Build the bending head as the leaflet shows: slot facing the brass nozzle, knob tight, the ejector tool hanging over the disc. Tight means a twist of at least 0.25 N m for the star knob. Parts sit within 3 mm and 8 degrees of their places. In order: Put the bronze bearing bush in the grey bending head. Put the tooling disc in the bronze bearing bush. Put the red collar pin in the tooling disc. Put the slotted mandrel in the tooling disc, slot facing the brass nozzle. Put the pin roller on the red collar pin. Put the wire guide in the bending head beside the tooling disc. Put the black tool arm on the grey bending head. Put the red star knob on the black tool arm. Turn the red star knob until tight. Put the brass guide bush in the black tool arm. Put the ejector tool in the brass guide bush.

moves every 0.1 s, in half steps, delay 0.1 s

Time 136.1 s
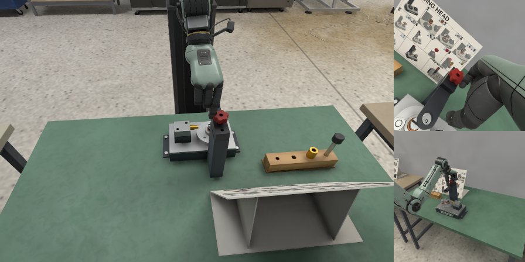C547 R511607373500600499521499402037t519517649i518594650m508553590r487548580e502590478

R548504500502474500500i501500500
R541506482502476500500i500504501
R524504467502476500500i500507501
R506502460500478500500i499508501
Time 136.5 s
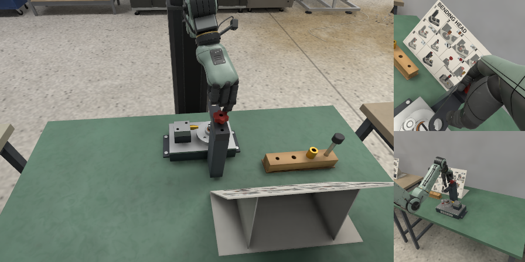C547 R521607373500600500539500408034t519517649i520588649m508553590r487548580e503589477

R492500456500478500500i499508501
R482498457500478498500i499508501
R468500460500480500500
R457502470500480500500i498502500
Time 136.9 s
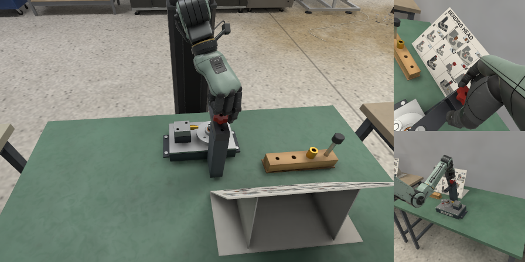C547 R519607365500600500555500416039t519517649i520597651m508553590r487548580e501584467

R453500486500480500500
R454498502500480500500i499497499
R459498516500480500500i500494499
R471498525500480500500i501492500
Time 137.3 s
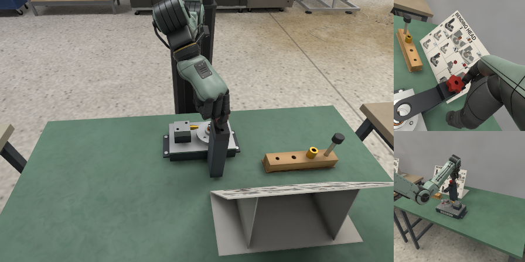C547 R510608363500600500567500426042t519517649i518603650m508553590r487548580e496580462

R484498533500478500500i502489500
R502500538500476498500i502488500
R524502539502474498500i502490500
R539502526502474502500i501499500
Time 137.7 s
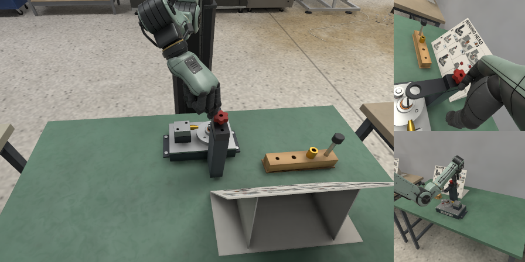C547 R506607369501600499578499437035t519517649i519589649m508553590r487548580e493581463

R544502506502474502500i501504500
R539504486502476500500i500507501
R529504471502476500500i500508501
R518502463502478500500i499509501
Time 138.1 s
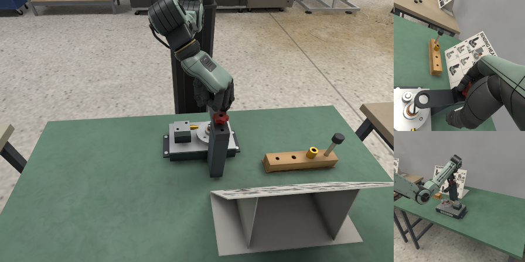C547 R515608370500600500588500453034t519517649i521589650m508553590r487548580e495579461

R508498456500480500500i498508500
R496498452500480500500i497507500
R486500455500482500500
R478500465500484500500i499499500
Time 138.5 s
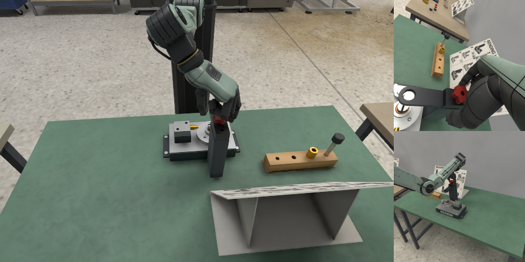C547 R516608361500600501595500469040t519517649i519599650m508553590r487548580e495570450

R477498479500488500500
R494496494498492500500t500504500i500499500
R531498513t500505500i501496500
R549500522t501513499i502487499m500500497r500500497
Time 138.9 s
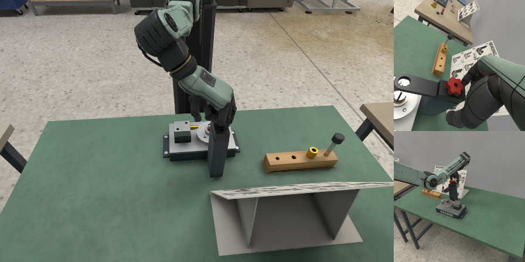C547 R514608357501600500597499476038t519519649i519598650m508553590r487548580e493563444

R533500516500500502500t502521496i503478497m500499496r500500496
Rt502525494i503475495
Rt500494501i499505501m500500502r500500503
R502498498t500491501i498509501
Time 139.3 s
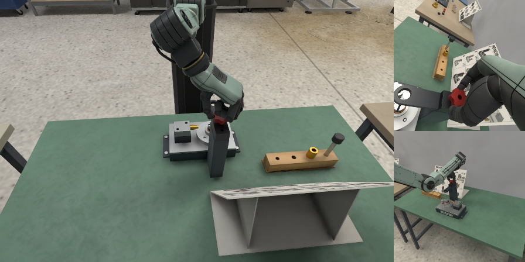C547 R519608360500600500597500477020t520529648i521584649m508552586r487548576e496566446

Rt500490501i498509501r500500503
R502500500500512500500t500495500i499504500m500500501
R500502500500542500500t500500501i500499500
R496502500500568500500t500502500
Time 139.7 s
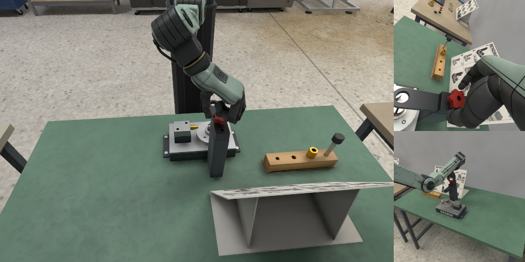C547 R520608360500600500595500469034t520520649i519592650m508552589r487548580e496567447

R498500502500578500500
R500498502500578500500
R502500500498560500500
R502500500498528500500
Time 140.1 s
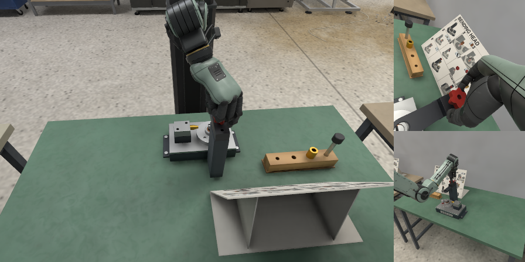C547 R519608360501600501563500423031t520522649i519591650m508552589r487548580e499578460

R500502500
hold
Rt500503500i500497500
Rt500506500i501493500
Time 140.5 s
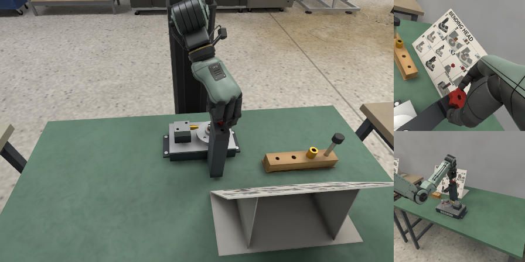C547 R519608360501600500558500419031t520522649i519591650m508552589r487548580e500581462

Rt500509500i501491500
Rt500511500i501489500
Rt500511500i501489500
Rt500503499i500496499
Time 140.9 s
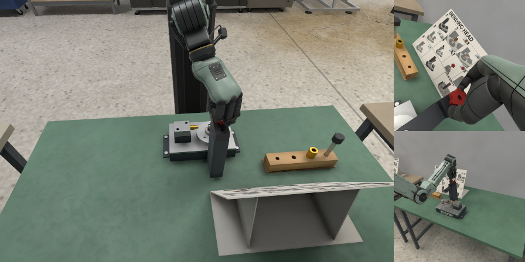C547 R520608360501600500558500419019t520529649i520583650m508552589r487548580e500581462

Rt501512496i502487496m500500497r500500497
Rt501522493i503478493m500500496r500500496
Rt502524493i504476493
Rt502526493i504475493m500500496r500500496
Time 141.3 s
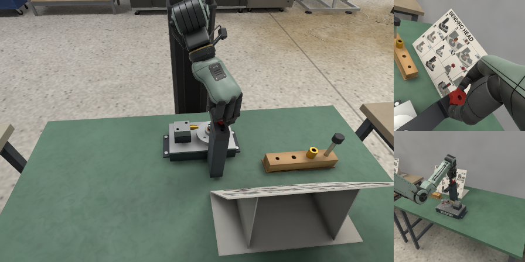C547 R520608360501600500558500419018t520530648i520581650m508552586r487548577e501581462

Rm500500496
Rm500500496r500500497
Rm500500496r500501497
R500500500500512502500
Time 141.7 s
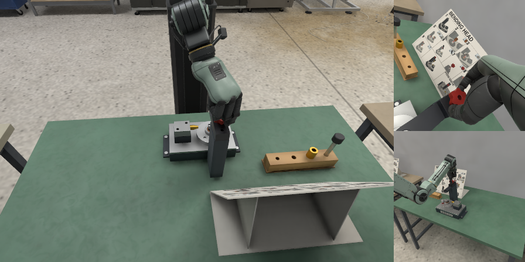C547 R519608360501600500558500419018t520530649i521582650m508552581r487549573e500581462

R500500500500536502500m500500496r500501497
R500500500500550500500
R500500500500554500500i503475492m500501498r500501497
R500500500500556500500
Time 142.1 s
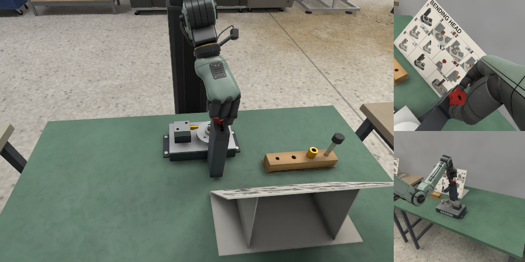C547 R520608360501600500533500406018t518530648i521581650m508553577r487550569e503583466

R498500500500556502500
R498500500502554502500t504525493m500501499r500501499
R498500500500554500500
R498500502500556500500
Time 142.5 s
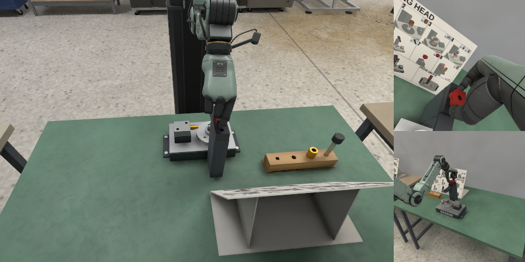C547 R520608360501600500492500400018t518530648i520581650m508554576r487551567e508585469

R498500502502556502500
R498500502502556502500
R498498502500556502500t508525493
R498498504502556502500
